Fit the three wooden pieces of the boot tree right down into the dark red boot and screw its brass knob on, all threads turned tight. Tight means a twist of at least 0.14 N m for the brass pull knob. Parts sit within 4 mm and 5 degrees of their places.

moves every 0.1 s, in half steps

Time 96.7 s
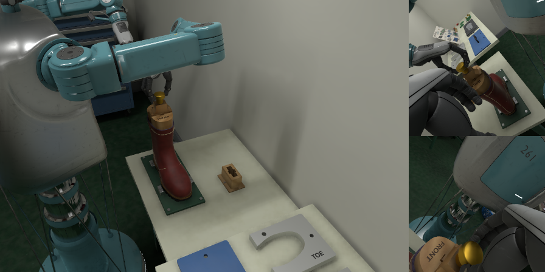C538 R463644490500600500407500463030t513524624i522569625m504568625e502578437 L428635535501600500444500583048t515484625i521421625m504422625e347598560

R501500498500616500500
R501500498500614500500e524478406
R501500498502608501500
R501502498503600499500e504454436 Le500502500
R498500499500584500500
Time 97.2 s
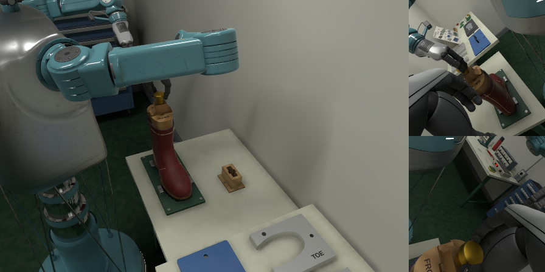C538 R463644490500600500419500558030t514524624i521570625m504568625e507571416 L428635535501600500444500583048t515484625i521421625m504422625e347598560

R498500499500562500500e489436488
R498500499502550501500
R498500499500544500500e485444505
R497500498500544500500e494478498
R497502498497550501500e512534482
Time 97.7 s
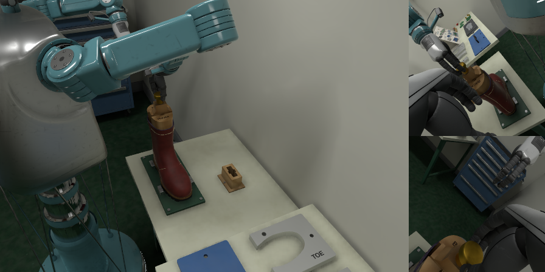C538 R463644490500600500455500589030t513524624i521570625m504568625e504559414 L428635535501600500444500583048t515484625i521421625m504422625e347599560

R497502498499564502500t505516496e524578468
R498502499500576500500e520594480 Le502508501
R498500499501588498500e512580510 Le500498500
R500500500500604500500
R498500499502594501500t502508498i500494498m500497499
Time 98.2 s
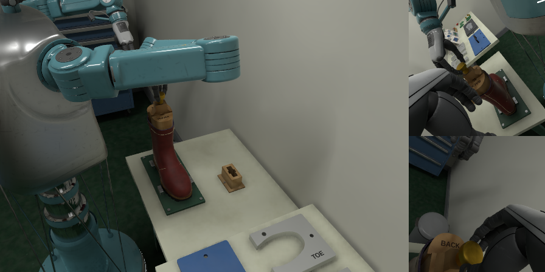C538 R463644490499600500524500597030t514524624i521570625m504568625e507577415 L428635535501600500444500583048t515484625i521421625m504422625e347598560

R498500499501560498500t499500500i500499500m500501500
R498500499499506497500t499499500i500501500
R498502499498448499500t500499500i500502500m500502500e505490456
R501502498497414501500t500498500i500502500m500502500
R501502498499406502500t500497500i500503500m500503500e503468440
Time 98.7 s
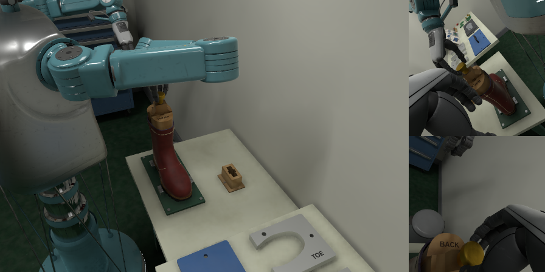C538 R463645489500600499515501599035t513522624i521573625m504571625e507577414 L428635535501600500444500583048t515484625i521421625m504422625e347598560

R500500500502410501500t501495500i500505500m500506500e496454469 Le500504500
R499498502502424501500i500505500m501507500
R501496503502436501500i500502500m501504500
R502498501500440500500t501499500e497492512
R502500501500438500500m500499500e506532506
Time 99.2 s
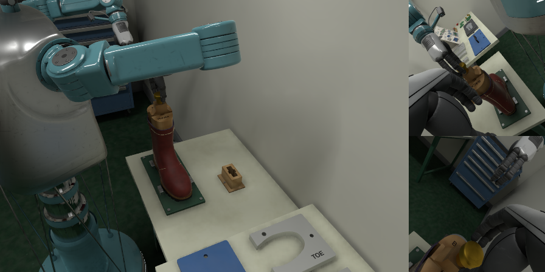C538 R463644490500600500451500587045t514517624i521577625m504578625e506568411 L428635535501600500444500583048t515484625i521421625m504422625e347598560

R500502500500432500500e509568504
R498500499500426500500e506572516
R498498499500416500500
R498500499500404500500
R497502501502396501500
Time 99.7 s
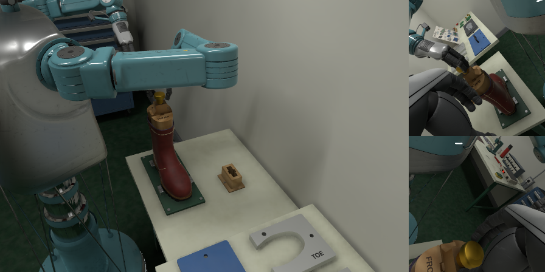C538 R463644489500600499406501534045t515517624i521577625m504577625e507582418 L428635535501600500444500583048t515484625i521421625m504422625e347598560

R499500502502394501500e480514589
R500500500500394500500
R500500500498392499500
R500500500499392497500e461490589
R500500500501394498500e458480582
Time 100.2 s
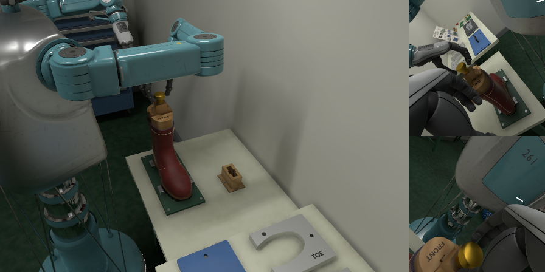C538 R463644490499600500418499443045t515517624i521577625m504577625e500584441 L428635535501600500444500583048t515484625i521421625m504422625e347599560

R500500500501394498500
R500502500501394498500e459486562
R500502500501394498500t500505500i500495500m500495500e462472551
R500500500499394497500e463454542
R500498500498420499500i500495500m500495500
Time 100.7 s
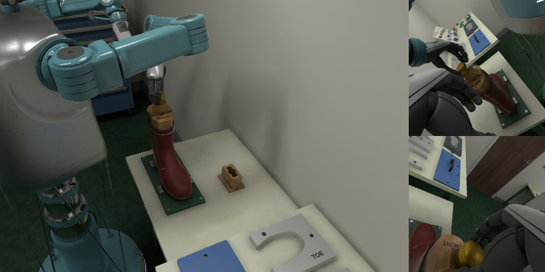C538 R463645490500600500490500400040t515519624i521574625m504574625e490577456 L428635535501600500444500583048t515484625i521421625m504422625e347598560

R500500500500462500500t500503500i500495500m500495500
Rt500503500i500495500m500495500
R501500498500500500500t500503500i500501500m500495500
R500500500t500499500i500499500m499500500
Rt501507499i500495499m500499499
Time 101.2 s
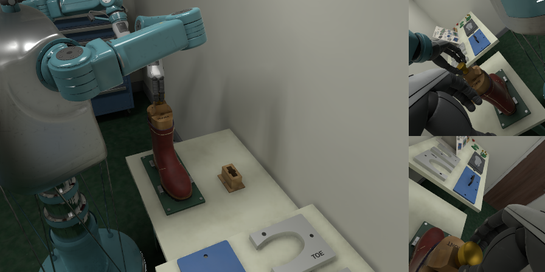C538 R463644490500600500517500401033t515521624i521571626m504568626e489576457 L428635535501600500444500583048t515484625i521421625m504422625e347599560

R500502500500512500500t501511498i500492499m500498499
R500500500500552500500t501512498i499492498m500496499e510502488
R500500500500592500500t502512498i499492498m500496499
R500500500500612500500t502513498i499491498m500495499e534512460
R501500498502616501500t502513497
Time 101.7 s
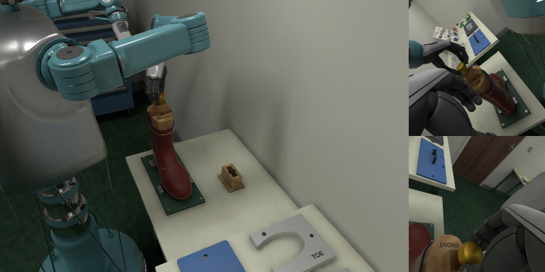C538 R463644490501600500463500407030t514523624i521569625m504567625e493578452 L428635535501600500444500583048t515484625i521421625m504422625e347599560

R501500498500616500500t502514497i500490498e545504431
R501500498500614500500t502516496i500489497
R501500498500614500500t503518495i499488497m501495498e543494413
R501502498502616501500t503519495
R501500498502616501500e533482399
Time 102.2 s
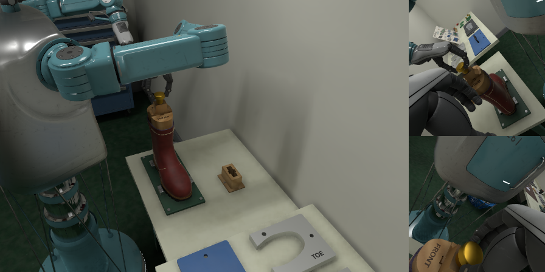C538 R463644490500600499403500475030t514523624i521569625m504567625e504578432 L428635535501600500444500583048t515484625i521421625m504422625e347599560

R501500498500614500500
R501500498500606500500
R501502498500600500500e503454440 Le500498500
R501500498502584501500
R499500497503564499500
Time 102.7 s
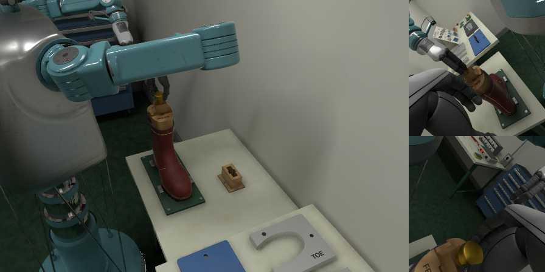C538 R463644490500600499425500566030t514524624i521569625m504568625e506568414 L428635535501600500444500583048t515484625i521421625m504422625e347598560

R499500497501552498500
R499500497500548500500e489462502
R497502498499548502500e503506488
R497502498497558501500e518554473
R497500498498570499500t505518496m500494498e520584477 Le502504501
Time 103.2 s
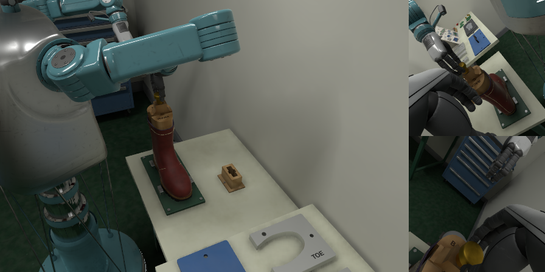C538 R463645490499600499469500595030t513524624i521569625m504568625e506565412 L428635535501600500444500583048t515484625i521421625m504422625e347599560

R498500499501580498500e513594494
R499500497501596498500
R498500499500604500500t504514497i500490498m500495499
R497500501502578501500t500504499i500496499m500498499
R497500501501536498500t499499500i500499500m500501500
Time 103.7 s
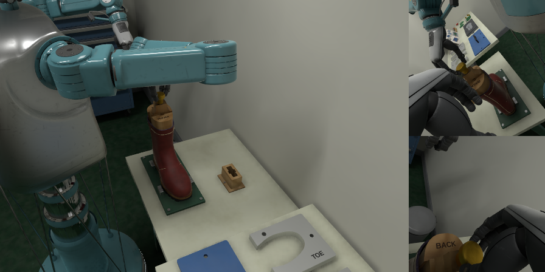C538 R463644490499600500544500590030t514523624i521570626m504568625e507581419 L428635535501600500444500583048t515484625i521421625m504422625e347598560

R498502499498476499500t499499500i500501500m500502500
R498502499498426499500t500499500i500502500m500502500
R501502498500406500500t500498500i500502500m500502500
R501500498500406500500t501494500i500506500m500506500e503462452
R500498500500414500500t501495500i500506500m501507500
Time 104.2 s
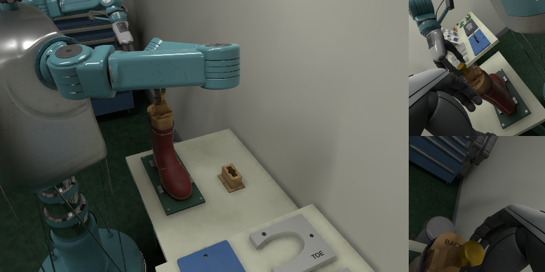C538 R463645489500600499491501600038t513520624i521574626m504572625e508577409 L428635535501600500444500583048t515484625i521421625m504422625e347598560

R499498502502426501500t502497500e496456499 Le502504501
R501498503502434501500i500501500m500502500
R502500501500434500500e500508514
R502500501500430500500i500499500e505552511
R498500499499424502500e505564518
